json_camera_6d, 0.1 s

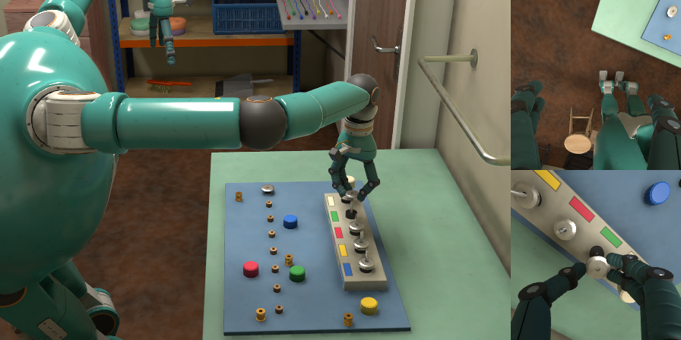R 213 48 1514, 1 88 48, -73 -32 60, 24, tips 0 -20 145, 12 21 146, -12 21 146. L -222 -291 1690, 0 87 49, 33 46 -82, 126, tips 0 75 145, 12 -74 147, -12 -74 147. Base. Camera 880, 0 -87 -49
{"right": {"position": [0.213, 0.048, 1.514], "rotation": [-0.682, 0.354, -0.640, -0.731, -0.323, 0.601], "gripper": 0.024, "thumb": [0.000, -0.020, 0.145], "index": [0.012, 0.021, 0.146], "middle": [-0.012, 0.021, 0.146]}, "left": {"position": [-0.222, -0.291, 1.690], "rotation": [0.943, -0.165, 0.290, 0.334, 0.458, -0.824], "gripper": 0.126, "thumb": [0.000, 0.075, 0.145], "index": [0.012, -0.074, 0.147], "middle": [-0.012, -0.074, 0.147]}, "base": [0.000, 0.000, 0.000]}

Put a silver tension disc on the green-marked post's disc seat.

{"right": {"position": [0.214, 0.050, 1.515], "rotation": [-0.683, 0.354, -0.639, -0.731, -0.323, 0.602], "gripper": 0.009, "thumb": [0.000, -0.013, 0.143], "index": [0.012, 0.015, 0.145], "middle": [-0.012, 0.015, 0.144]}, "left": {"position": [-0.222, -0.291, 1.690], "rotation": [0.943, -0.165, 0.290, 0.334, 0.458, -0.824], "gripper": 0.126, "thumb": [0.000, 0.075, 0.145], "index": [0.012, -0.074, 0.147], "middle": [-0.012, -0.074, 0.147]}, "base": [0.000, 0.000, 0.000]}
